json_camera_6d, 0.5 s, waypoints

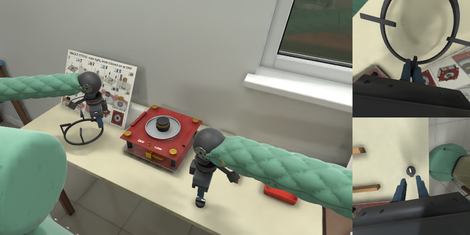R 85 233 733, -2 78 63, -36 58 -73, 26. L -334 29 996, -1 78 63, -30 -60 74, 6. Base. Camera 731, 2 -78 -63
{"right": {"position": [0.085, 0.233, 0.733], "rotation": [0.934, 0.238, -0.268, -0.358, 0.584, -0.729], "gripper": 0.026}, "left": {"position": [-0.334, 0.029, 0.996], "rotation": [-0.954, 0.184, -0.236, -0.299, -0.603, 0.739], "gripper": 0.006}, "base": [0.000, 0.000, 0.000]}

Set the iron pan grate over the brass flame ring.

{"right": {"position": [0.085, 0.233, 0.733], "rotation": [0.934, 0.238, -0.268, -0.358, 0.584, -0.729], "gripper": 0.026}, "left": {"position": [-0.238, -0.031, 0.943], "rotation": [-0.954, 0.176, -0.241, -0.299, -0.606, 0.737], "gripper": 0.000}, "base": [0.000, 0.000, 0.000]}
